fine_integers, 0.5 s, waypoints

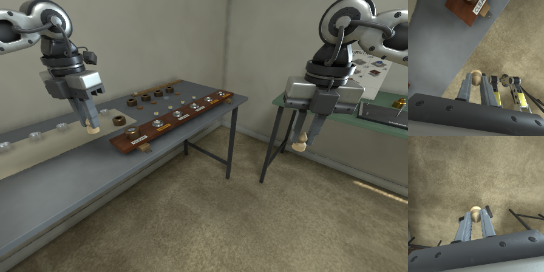R 457 -170 1028, 0 0 -100, -18 -98 0, 19. L 473 330 1029, 0 0 -100, -18 -98 0, 19. Base. Head 6 34. Camera 127 9 1240, 83 9 -56, 10 -99 0
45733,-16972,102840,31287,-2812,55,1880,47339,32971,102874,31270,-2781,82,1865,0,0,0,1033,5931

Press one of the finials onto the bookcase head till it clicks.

45806,-16970,102801,31289,-2813,38,36,47393,32948,102856,31273,-2783,63,1,-1000,10,35,1012,5942
